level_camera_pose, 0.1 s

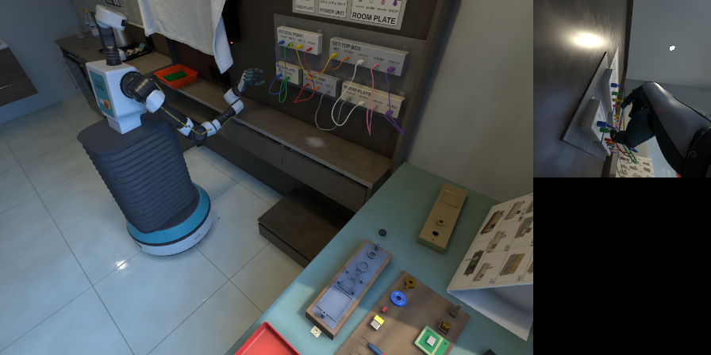R -74 650 1477, 98 -7 -19, -10 -99 -13, 29, tips 14 17 124, 15 77 125, 6 43 74, -10 41 65, -22 40 58. Base. Camera 1643, -5 68 73, 100 7 0
R481663619598493481490401487029t500500500i500500500m500500500r500500500l500500500 B500500500

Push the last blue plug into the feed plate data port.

R473663613598493481490401487029t499500500m500500499
